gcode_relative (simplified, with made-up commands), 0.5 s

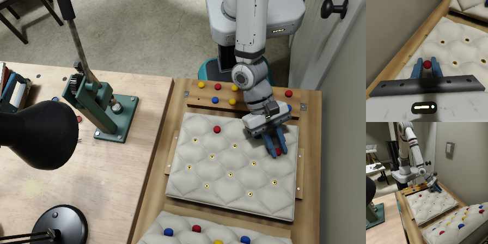R 658 -17 24, 71 24 -66, 32 -95 0, 20. Camera 888 -179 738, -44 -11 -89, 9 98 -16

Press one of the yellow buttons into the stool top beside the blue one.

G91 G1 X-0.7 Y0.0 Z9.0 A-0.1 B-0.2 C0.0 S35.9
